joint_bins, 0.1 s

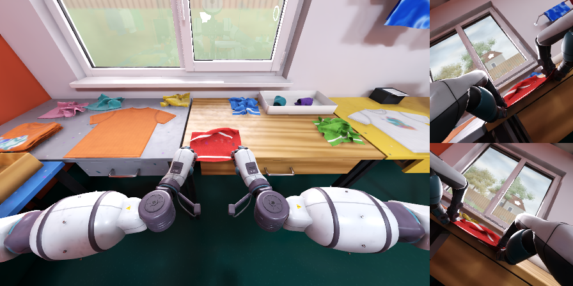R joints 90 54 -90 136 -35 -73 95, 668 -85 773, 76 13 -64, 63 11 77, 0, tips 21 48 155, 30 67 156, 5 64 156. L joints 82 54 -81 136 -35 -71 89, 667 92 775, 76 -12 -64, -63 11 -76, 0, tips 21 -47 155, 30 -63 155, 5 -62 155. Torso joints 265. Base. Head 0 42. Camera 265 0 1221, 74 0 -67, 0 -100 0

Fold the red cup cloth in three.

130 128 127 129 130 127 127 0 128 128 128 128 128 128 128 128 128 129 128 128 129 132 128 126 0 128 128 128 128 128 128 128 128 128 128 128 128 128 128 128
